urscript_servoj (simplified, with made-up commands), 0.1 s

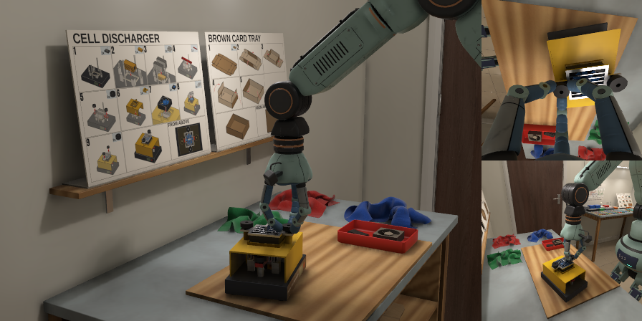R joints -3 25 97 0 50 28, 495 32 136, -1 0 -100, 91 -41 -1, 20, tips 0 -18 146, 16 9 146, -15 9 146. Torso joints 262. Base. Camera -24 1043 495, 52 -83 -20, -85 -53 -1
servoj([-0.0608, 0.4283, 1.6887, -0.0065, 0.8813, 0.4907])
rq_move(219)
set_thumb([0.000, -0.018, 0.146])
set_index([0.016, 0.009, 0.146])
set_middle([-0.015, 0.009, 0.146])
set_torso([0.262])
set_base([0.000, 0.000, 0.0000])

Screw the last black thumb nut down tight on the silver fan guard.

servoj([-0.0595, 0.4278, 1.6878, -0.0037, 0.8852, 1.0079])
rq_move(246)
set_thumb([0.000, -0.006, 0.140])
set_index([-0.002, 0.000, 0.136])
set_middle([0.002, -0.002, 0.135])
